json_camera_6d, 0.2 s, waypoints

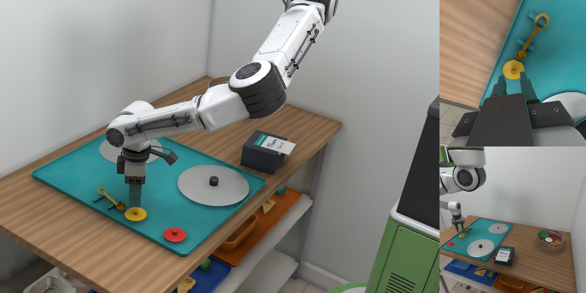R -215 129 1381, -10 86 50, -7 -51 86, 32. Base. Camera 893, 10 -86 -50
{"arm": {"position": [-0.215, 0.129, 1.381], "rotation": [-0.993, -0.048, -0.112, -0.072, -0.508, 0.859], "gripper": 0.032}, "base": [0.000, 0.000, 0.000]}

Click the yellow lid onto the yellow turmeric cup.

{"arm": {"position": [-0.216, 0.138, 1.388], "rotation": [-0.995, -0.088, -0.044, 0.006, -0.502, 0.865], "gripper": 0.032}, "base": [0.000, 0.000, 0.000]}
